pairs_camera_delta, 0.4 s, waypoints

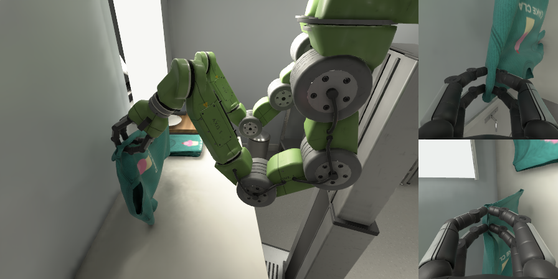R -182 -139 878, -66 59 47, 74 61 28, 0, tips 18 -8 144, 18 7 145, -18 8 145, -18 -7 144. L -225 9 545, -71 55 45, 69 65 30, 0, tips 19 8 144, 18 -8 144, -18 -9 144, -18 7 144. Base. Camera 711, 1 -85 -53

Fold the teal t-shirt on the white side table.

R: position x=+41 y=+33 z=+16 rotation rx=-0.6 ry=+1.2 rz=-2.1 thumb thumb_x=+1 thumb_y=+24 thumb_z=-15 index index_x=+0 index_y=-35 index_z=-25 middle middle_x=+0 middle_y=-35 middle_z=-24 ring ring_x=+0 ring_y=+35 ring_z=-24 | L: position x=+41 y=+35 z=+16 rotation rx=-0.4 ry=+1.7 rz=-2.6 grip=-1 thumb thumb_x=-1 thumb_y=-24 thumb_z=-15 index index_x=+0 index_y=+34 index_z=-23 middle middle_x=+0 middle_y=+34 middle_z=-24 ring ring_x=+0 ring_y=-33 ring_z=-23 | base forward=+0 left=+0 turn_left=+0.0
